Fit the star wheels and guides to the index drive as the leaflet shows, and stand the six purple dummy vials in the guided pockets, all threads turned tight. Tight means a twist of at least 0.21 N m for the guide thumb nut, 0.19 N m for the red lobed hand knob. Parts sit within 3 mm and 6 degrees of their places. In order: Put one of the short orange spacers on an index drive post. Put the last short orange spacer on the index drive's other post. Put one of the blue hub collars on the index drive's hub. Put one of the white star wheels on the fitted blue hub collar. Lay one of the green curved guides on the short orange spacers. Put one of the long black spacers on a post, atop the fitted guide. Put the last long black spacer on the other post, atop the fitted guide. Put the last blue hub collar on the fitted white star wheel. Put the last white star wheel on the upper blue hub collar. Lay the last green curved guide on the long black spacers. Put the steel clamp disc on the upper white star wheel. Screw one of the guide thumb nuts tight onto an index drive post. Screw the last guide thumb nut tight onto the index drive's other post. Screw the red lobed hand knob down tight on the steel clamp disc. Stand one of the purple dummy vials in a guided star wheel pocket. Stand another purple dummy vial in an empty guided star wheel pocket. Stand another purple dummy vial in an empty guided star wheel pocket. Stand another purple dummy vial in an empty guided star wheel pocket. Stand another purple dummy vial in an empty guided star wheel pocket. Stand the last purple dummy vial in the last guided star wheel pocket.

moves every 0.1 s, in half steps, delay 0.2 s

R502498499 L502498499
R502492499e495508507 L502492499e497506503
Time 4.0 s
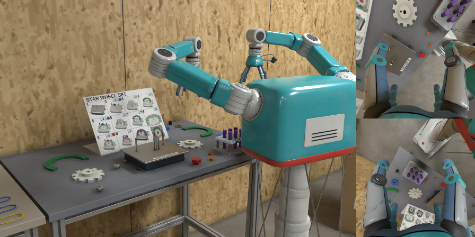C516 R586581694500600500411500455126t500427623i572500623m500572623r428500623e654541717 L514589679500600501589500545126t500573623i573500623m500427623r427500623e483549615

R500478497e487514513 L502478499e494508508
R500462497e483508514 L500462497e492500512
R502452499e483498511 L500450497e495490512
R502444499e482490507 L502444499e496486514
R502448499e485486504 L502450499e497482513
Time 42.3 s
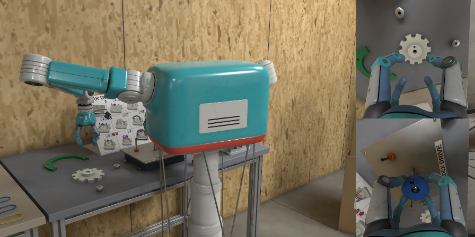C516 R471636666500600500453500412050t500469623i531500623m500531623r468500623e537578696 L405630622500600499589499454059t500537623i537500623m500464623r464500623e383548559

R500508497
R501522499
R501536499
R500546497
R500548497
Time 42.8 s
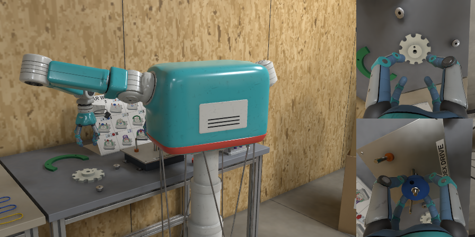C516 R471640666500600500453500412050t500469623i531500623m500531623r468500623e537581695 L405630622500600499589499454059t500537623i537500623m500464623r464500623e383548559

R501544499
R501534499
R500522497t500511497i484500495m501484495r516500495
R500510497t500504499i494500499m500494499r505500499
R501504499t500499500i501500500m500501500r499500500e497496500
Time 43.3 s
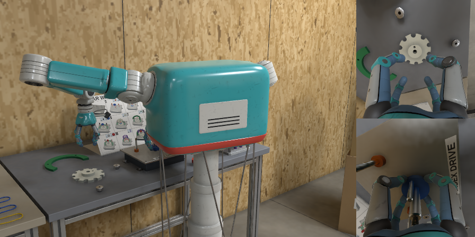C516 R471651666500600500453500412050t500469623i531500623m500531623r468500623e537587693 L405630622500600499589499454059t500537623i537500623m500464623r464500623e383548559

Rt500498500i502500500m500502500r498500500
Rt500497500i503500500m500503500r497500500
Rt500496500i504500500m500504500r496500500
Rt500495500i507500500m500506500r494500500
Ri507500500m500507500r494500500
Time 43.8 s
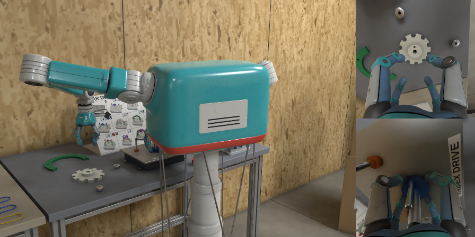C516 R471653666500600500453500412055t500465623i534500623m500534623r465500623e537586694 L405630622500600499589500454059t500537623i537500623m500464623r464500623e383548559

R499496499i507500500m500506500r494500500
R500480500m500505500
R500456500i501500500m500502500r499500500
R500428500i498500500m500499500r501500500
R500406500
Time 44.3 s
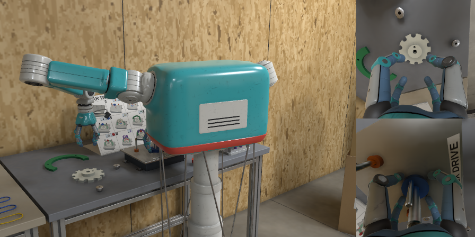C516 R471648666500600500453500412067t500461623i542500623m500541623r459500623e537584694 L405630622500600499589499454059t500537623i537500623m500464623r464500623e383548559

R505396506500502500500r502500500
R515400516500508500500
R535440544500522500500
R553486570500532500500t500499500
R564518582500538500500
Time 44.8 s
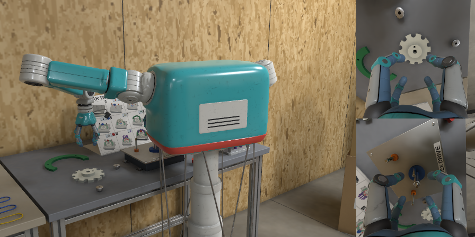C516 R473626669500600500449500414066t500461623i540500623m500540623r460500623e541572700 L405630622500600499589499454059t500537623i537500623m500464623r464500623e383548559

R564532582500540500500
R563536581500538500500e575516529
R562534579500538500500e573514523
R563534581501538499500e571512519
R563536581501538499500
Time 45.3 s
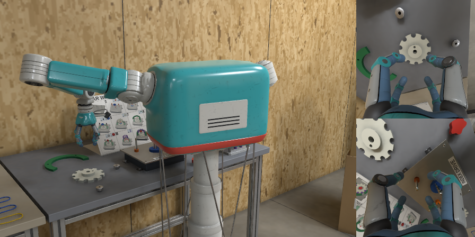C516 R490632691500600500422500437067t500460623i540500623m500540623r461500623e562577710 L405630622500600499589499454059t500537623i537500623m500464623r464500623e383548559

R563536581500538500500
R562536579500538500500
R559538576500536500500
R552540566500530500500
R534536540500518500500
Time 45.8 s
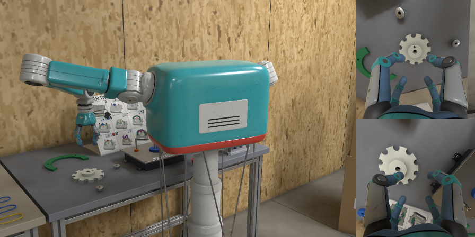C516 R508644715500600500404500472067t500460623i540500623m500540623r461500623e580581712 L405630622500600499589499454059t500537623i537500623m500464623r464500623e383548559

R513530515501508499500
R501520501
R499508499
hold
hold
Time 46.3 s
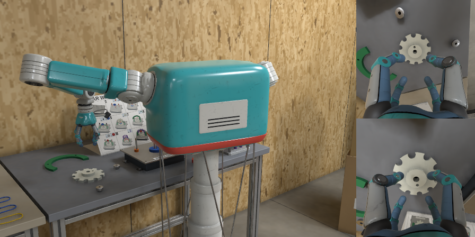C516 R512651721500600500402500480067t500460623i540500623m500540623r461500623e583585711 L405630622500600499589499454059t500537623i537500623m500464623r464500623e383548559

hold
R500510497500496500500
R502522496500490500500
R502534496500490500500
R500540497500492500500
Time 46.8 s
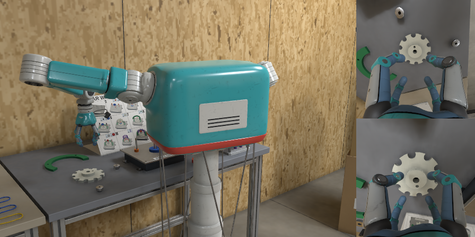C516 R512655721500600500403500476067t500460623i540500623m500540623r461500623e583586711 L405630622500600499589500454059t500537623i537500623m500464623r464500623e383548559

R500532497
R501520499t500504500i496500500m500496500r504500500
R501510499i495500500
Rt500505500i495500500m500495500r505500500
Rt500504500i495500500m500496500r504500500
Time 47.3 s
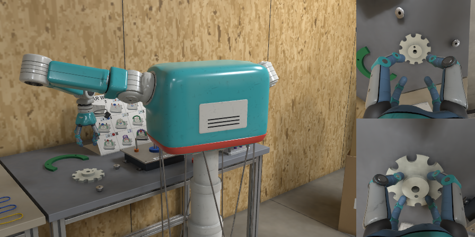C516 R512662721500600500404500474062t500463623i537500623m500538623r463500623e582590709 L405630622500600499589499454059t500537623i537500623m500464623r464500623e383548559

Rt500504500i495500500m500496500r504500500
Rt500504500m500496500r499500500
Rt500502499i497500499r504500499
Rt500509497i486500495m500485496r515500496
R500484500t500517494i476500490m500475490r526500490
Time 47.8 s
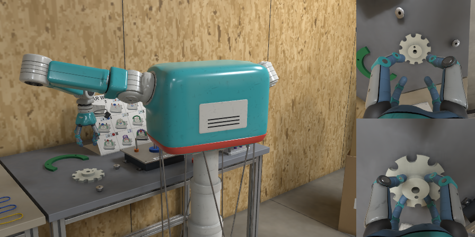C516 R512662721500600500404500474053t500468623i532500623m500534623r465500623e582590709 L405630622500600499589499454059t500537623i537500623m500464623r464500623e383548559

R500466500t500519493i472500488m500471488r529500488
R500438500
R499418496500502500500i474500489m500473489e511458512
R493406490500510500500m500474489r527500489e504450513
R485404478500524500500t500517494i475500490r526500490e495456510
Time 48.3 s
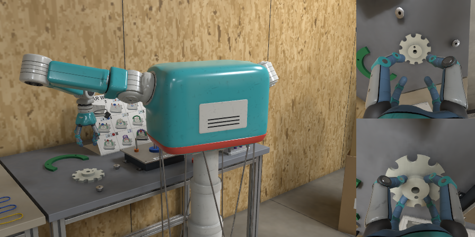C516 R512648720500600500403500475049t500469622i530500622m500532622r468500622e583584711 L405630622500600499589499454059t500537623i537500623m500464623r464500623e383548559

R467420455500548500500e477470505
R451442434500570500500i476500490m500475490e456486499
R441460424500582500500e442494496
R438468421500588500500
R439472418500590500500t500516494r525500490
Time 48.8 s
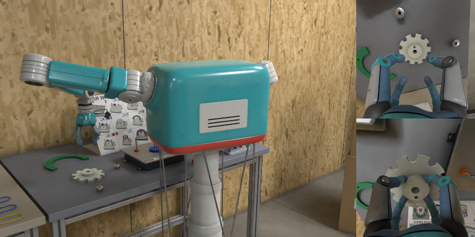C516 R502633707500600500403500523049t500469622i530500622m500532622r468500622e575577712 L405630622500600499589499454059t500537623i537500623m500464623r464500623e383548559

R439472418500590503500
R439472418500590503500m500476490
R439472418500590500500
R439472418500592500500
R440472419499590501500e422494463
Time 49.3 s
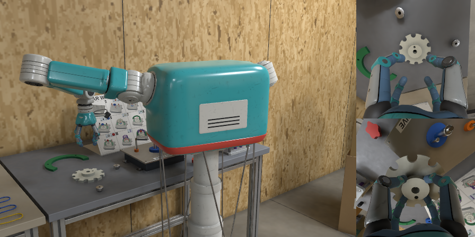C516 R484625683500600500460500592050t500469622i530500622m500532622r468500622e555578706 L405630622500600499589500454059t500537623i537500623m500464623r464500623e383548559

R443476422499586501500e428492460
R449484430499576501500
R468500456500548500500
R488516481500522500500
R499516496
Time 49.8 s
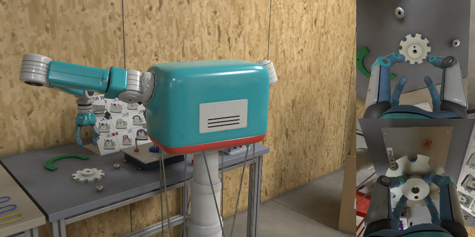C516 R471623666500600499522501598050t500469622i530500622m500532622r468500622e538578697 L405630622500600499589499454059t500537623i537500623m500464623r464500623e383548559

R501506499
R500500497
hold
hold
hold
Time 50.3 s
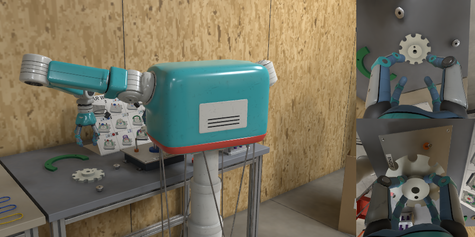C516 R471625666500600499523501597050t500469622i530500622m500532622r468500622e537580696 L405630622500600499589499454059t500537623i537500623m500464623r464500623e383548559

R499506499
R499516496500498500500
R499524496
R500524497
R500522497
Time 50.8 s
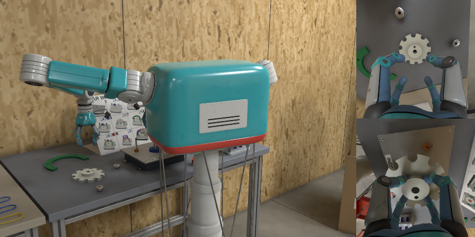C516 R471629666500600499522501598050t500469622i530500622m500532622r468500622e537582695 L405630622500600499589499454059t500537623i537500623m500464623r464500623e383548559

R501518499
R501510499
hold
hold
hold
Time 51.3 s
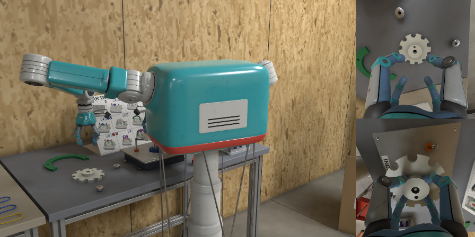C516 R471634666500600499522501597050t500469622i530500622m500532622r468500622e538584695 L405630622500600499589499454059t500537623i537500623m500464623r464500623e383548559

R500510500
R500528500
R501544499500498500500
R500548497
R500540497
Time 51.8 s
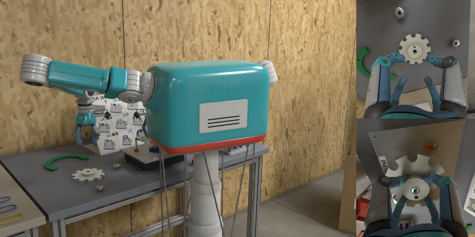C516 R471640666500600499522501598050t500469622i530500622m500532622r468500622e538587694 L405630622500600499589499454059t500537623i537500623m500464623r464500623e383548559

R501528499t500512496i482500494m500481493r519500494
R501514499t500504499i494500499m500493499r507500499
R501504499t500499500i501500500m500501500r499500500
Rt500498500i502500500m500502500r498500500
Rt500497500i503500500m500503500r497500500
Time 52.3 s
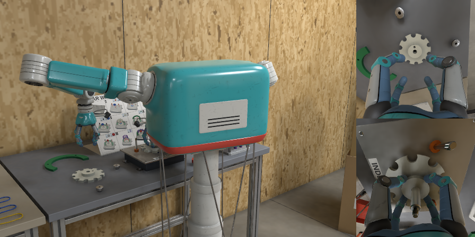C516 R471647666500600499521501598053t500468623i532500623m500534623r466500623e539591693 L405630622500600499589500454059t500537623i537500623m500464623r464500623e383548559

Rt500496500i504500500m500503500r496500500
Rt500495500i505500500m500504500r496500500
Ri505500500m500504500
R500496500m500504500
R500482500t500498500m500503500
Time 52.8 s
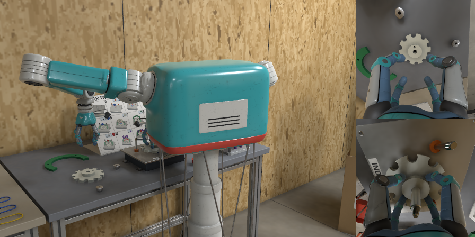C516 R471647666500600499521501598062t500463623i537500623m500538623r462500623e539591693 L405630622500600499589499454059t500537623i537500623m500464623r464500623e383548559

R501462499t500499501
R506438500m500500501e501464516
R513422505m500499500
R539432516500498500500m500499500
R568452527t500504500i496500501m500496500r504500501
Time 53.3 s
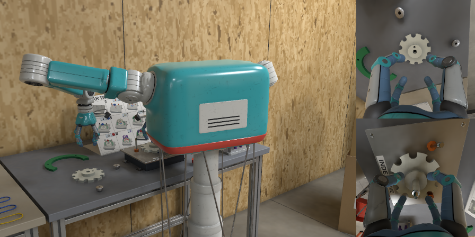C516 R472635666499600499521501598066t500461623i539500623m500540623r461500623e539585696 L405630622500600499589499454059t500537623i537500623m500464623r464500623e383548559

R586476535501496499500t500513499i489500500m500488500r511500500
R592492538501494499500i488500500m500488500r512500500
R592498538t500513500i488500500m500488500r512500500
R592500538499496499500t500502499i497500499m500497499r503500499
R595500538499494499500t500508497i488500496m500487496r512500496
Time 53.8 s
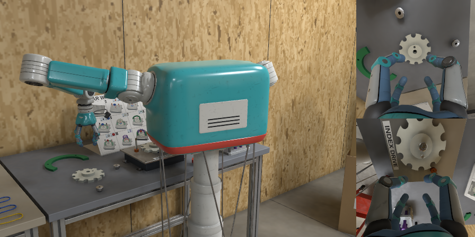C516 R496629677500600500518500598038t500475623i526500623m500527623r473500623e559584707 L405630622500600499589499454059t500537623i537500623m500464623r464500623e383548559

R595500538500494500500t500501500i497500500m500497500r503500500
R592500538501496499500t500508498i490500497m500490497r510500497
R592500538501496499500t500499502i502500502m500501502r498500502
R593498537500494500500t500502500i496500499m500495499r504500499
R593500537499494499500t500509496i486500494m500486494r514500494e607476492
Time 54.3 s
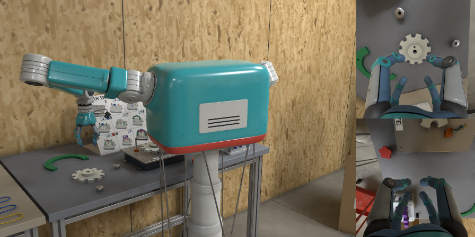C516 R522630688499600500513500599026t500480622i520500622m500520622r480500622e588583711 L405630622500600499589499454059t500537623i537500623m500464623r464500623e383548559

R592500538500496497500t500502499i497500499m500497499r503500499
R592500538501496499500t500496502i506500503m500506503r495500503
R588498537500496500500
R581498532500496500500
R560498524r497500501
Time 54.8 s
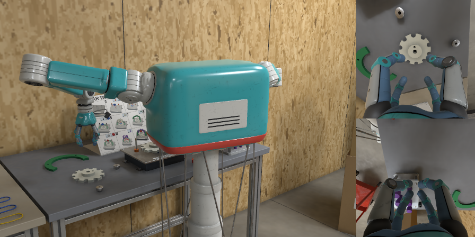C516 R544630697500600500509500600026t500480623i519500622m500519622r481500622e616576706 L405630622500600499589499454059t500537623i537500623m500464623r464500623e383548559

R538498514500498497500i501500500
R518498508
R506498503500500500500
hold
hold
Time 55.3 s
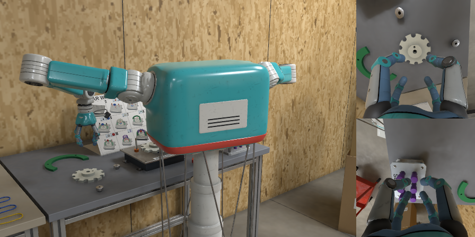C516 R553630702500600500507500600030t500478623i522500623m500521623r478500623e626573702 L405630622500600499589499454059t500537623i537500623m500464623r464500623e383548559

B500500499
B500500489
R501498499 B500500472
L503498500500502500500 B500500455
R503498497 L501498501 B500499448
B500497450
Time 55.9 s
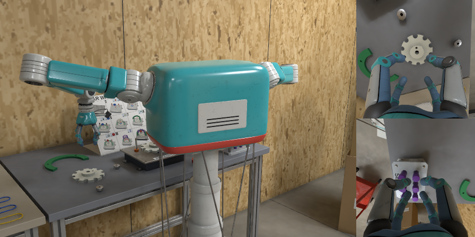C516 R558630700500600500512500599030t500478623i522500623m500521623r478500623e632573694 L406630628500600499586499449059t500537623i537500623m500464623r464500623e380548569

B500496462
R500498500 B500495481
L500498497
R498498499
L501496496
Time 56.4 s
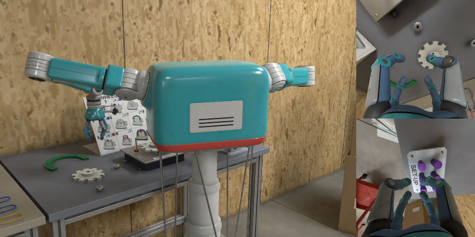C516 R569630695500600500524500597030t500478623i522500623m500521623r478500623e641572682 L410630643500600499579499438059t500537623i537500623m500464623r464500623e377548585

hold
hold
hold
hold
L486502505500494500500 B500500500
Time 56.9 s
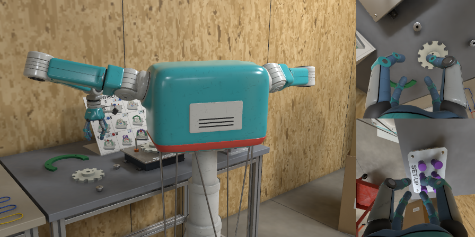C516 R569630694500600500525500597030t500478623i522500623m500521623r478500623e641573681 L410630642500600499579499438059t500537623i537500623m500464623r464500623e377548584

L471508515500488500500
L452516523500480500500
L433524534500474500500
L424528540500470500500
L420528539502468501500
